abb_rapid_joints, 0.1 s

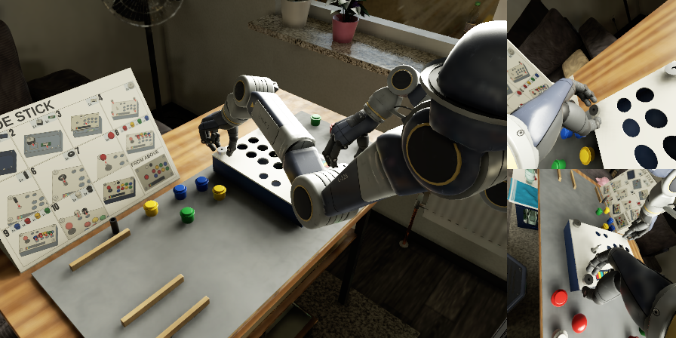R joints 8 -2 -4 111 30 -89 -53, 357 -131 83, 0 -1 -100, 59 81 -1, 31, tips 15 24 124, 24 70 125, 6 70 125, -10 40 64, -21 39 58. L joints -17 42 -7 53 -12 -63 29, 621 33 82, 0 -1 -100, -100 -6 0, 31, tips 15 -24 124, 24 -70 125, 6 -70 125, -10 -40 63, -21 -39 58. Torso joints 683. Base. Camera -35 630 715, 53 -58 -62, -73 -68 2
T_ROB_R: MoveAbsJ [8.0,-1.8,-3.6,110.5,30.0,-88.6,-53.5], vmax, fine, tool0;
T_ROB_R: g_MoveTo 31.1;
T_ROB_R: Set_thumb [14.6,23.6,123.8];
T_ROB_R: Set_index [23.8,69.7,125.0];
T_ROB_R: Set_middle [6.4,69.6,124.7];
T_ROB_R: Set_ring [-9.9,40.1,64.3];
T_ROB_R: Set_little [-21.0,39.0,58.1];
T_ROB_L: MoveAbsJ [-17.1,42.2,-6.6,52.9,-11.8,-63.0,29.4], vmax, fine, tool0;
T_ROB_L: g_MoveTo 31.0;
T_ROB_L: Set_thumb [15.4,-23.8,123.8];
T_ROB_L: Set_index [24.0,-69.9,125.2];
T_ROB_L: Set_middle [6.0,-69.7,124.8];
T_ROB_L: Set_ring [-9.6,-39.6,63.0];
T_ROB_L: Set_little [-21.4,-39.3,57.7];
Set_torso [683.4];
Set_base [0.0,0.0,0.0];

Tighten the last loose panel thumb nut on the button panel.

T_ROB_R: MoveAbsJ [8.2,6.8,-1.8,101.9,37.5,-101.8,-72.7], vmax, fine, tool0;
T_ROB_R: g_MoveTo 23.4;
T_ROB_R: Set_thumb [14.6,27.5,123.8];
T_ROB_R: Set_index [23.8,65.9,125.0];
T_ROB_R: Set_middle [6.4,65.8,124.8];
T_ROB_R: Set_ring [-10.0,40.0,65.9];
T_ROB_R: Set_little [-20.6,39.1,59.1];
T_ROB_L: MoveAbsJ [-22.8,47.9,-5.3,43.3,-25.8,-70.7,57.8], vmax, fine, tool0;
T_ROB_L: g_MoveTo 23.4;
T_ROB_L: Set_thumb [15.1,-27.6,123.9];
T_ROB_L: Set_index [23.2,-66.1,125.2];
T_ROB_L: Set_middle [6.0,-65.9,124.8];
T_ROB_L: Set_ring [-9.7,-40.5,66.1];
T_ROB_L: Set_little [-21.2,-39.4,59.4];
Set_base [-0.1,-0.1,0.0];
